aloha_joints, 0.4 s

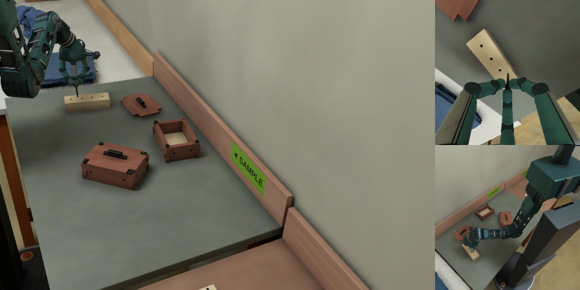R joints -86 8 108 -25 -84 -143, 154 381 114, -1 1 -100, -72 -69 0, 9, tips 0 -13 152, 10 6 152, -12 7 152. Torso joints 811. Base. Camera 560 -1072 860, 7 82 -56, 100 -4 7
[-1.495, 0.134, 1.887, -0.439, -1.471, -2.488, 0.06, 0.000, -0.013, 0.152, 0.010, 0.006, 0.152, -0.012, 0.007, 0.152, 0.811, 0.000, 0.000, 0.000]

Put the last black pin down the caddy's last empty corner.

[-1.233, 0.173, 1.883, -0.508, -1.560, -2.402, 0.00, 0.000, -0.007, 0.148, 0.003, 0.002, 0.147, -0.003, 0.000, 0.146, 0.811, 0.000, 0.000, 0.000]
